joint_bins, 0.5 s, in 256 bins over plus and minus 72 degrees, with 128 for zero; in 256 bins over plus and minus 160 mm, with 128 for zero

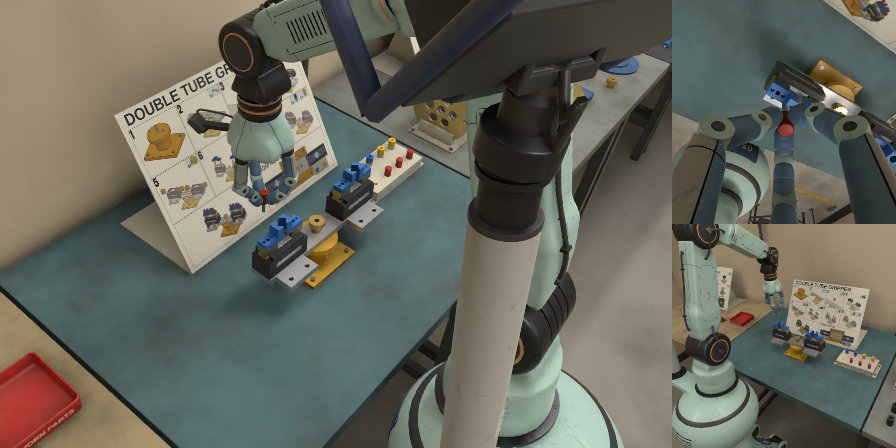R joints -1 2 114 -1 57 93, 376 2 225, -3 -1 -100, -3 -100 1, 8, tips 0 -10 146, 11 6 146, -11 7 146. Torso joints 273. Base. Camera -126 570 889, 39 -61 -69, -79 -60 8

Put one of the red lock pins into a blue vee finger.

127 130 136 128 117 129 0 128 128 128 128 128 128 128 128 128 128 128 128 128
